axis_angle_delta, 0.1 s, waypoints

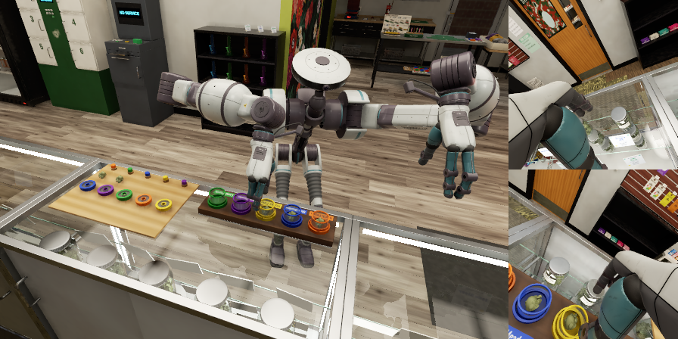R 735 -264 112, -3 0 -100, 94 -33 -3, 39, tips 21 17 153, 21 98 155, 9 54 92. L 831 173 264, 0 0 -100, -100 0 0, 119, tips 21 14 152, 30 -130 154, 6 -130 154. Base. Camera 1462 -301 678, -84 2 -54, 1 100 2

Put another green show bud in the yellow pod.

right position: 1.4 -1.6 0.4; rotation: -0.33 -0.94 -0.04 1.1; thumb: 0.0 0.0 0.0; index: 0.0 0.0 0.0; middle: 0.0 0.0 0.0
left position: 0.1 -0.1 0.0
base: 0.0 0.0 0.0
